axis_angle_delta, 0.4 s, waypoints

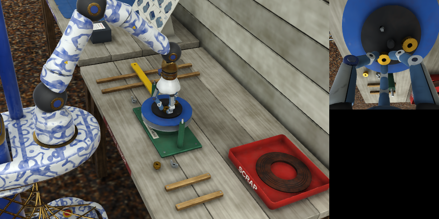R 495 -18 135, 0 0 -100, 84 -54 0, 22, tips 0 -19 146, 17 9 146, -16 9 146. Base. Camera -40 -1127 1063, 34 72 -61, 92 -39 6

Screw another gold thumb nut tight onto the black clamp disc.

position: 0.0 0.0 0.1; rotation: 0.00 0.00 -1.00 55.2; gripper: 0.8; thumb: 0.0 1.1 -0.5; index: -1.4 -0.8 -0.8; middle: 1.4 -1.1 -0.8
base: 0.0 0.0 0.0
